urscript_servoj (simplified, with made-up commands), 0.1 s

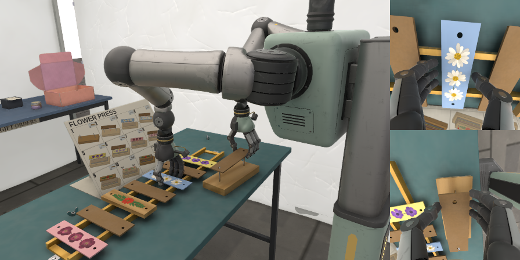R joints 109 21 -120 133 -64 0 17, 344 -111 100, -2 -5 -100, -100 0 2, 53, tips 0 -36 145, 23 35 146, 0 35 146, -23 35 147. L joints 97 27 -121 100 -60 1 77, 513 140 32, 1 -2 -100, -11 99 -2, 66, tips 0 43 145, 23 -41 147, 0 -41 147, -23 -41 147. Torso joints 758. Base. Camera -225 821 554, 62 -71 -32, -76 -65 -3
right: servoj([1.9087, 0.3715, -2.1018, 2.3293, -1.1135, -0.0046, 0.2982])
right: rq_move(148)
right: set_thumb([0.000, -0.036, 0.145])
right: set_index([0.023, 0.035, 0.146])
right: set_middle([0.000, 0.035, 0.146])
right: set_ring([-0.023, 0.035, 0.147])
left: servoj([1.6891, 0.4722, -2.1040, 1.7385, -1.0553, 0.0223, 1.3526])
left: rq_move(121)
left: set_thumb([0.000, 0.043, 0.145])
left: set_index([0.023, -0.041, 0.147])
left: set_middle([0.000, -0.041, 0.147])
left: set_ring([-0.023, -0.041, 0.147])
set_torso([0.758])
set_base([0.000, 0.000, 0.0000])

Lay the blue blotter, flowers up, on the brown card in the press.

right: servoj([1.8992, 0.3895, -2.1072, 2.3359, -1.1024, -0.0250, 0.2946])
right: rq_move(178)
right: set_thumb([0.000, -0.021, 0.142])
right: set_index([0.023, 0.026, 0.145])
right: set_middle([0.000, 0.026, 0.145])
right: set_ring([-0.023, 0.027, 0.146])
left: set_thumb([0.000, 0.042, 0.145])
left: set_index([0.023, -0.042, 0.147])
left: set_middle([0.000, -0.042, 0.147])
left: set_ring([-0.023, -0.042, 0.147])
set_base([0.000, 0.000, -0.0001])
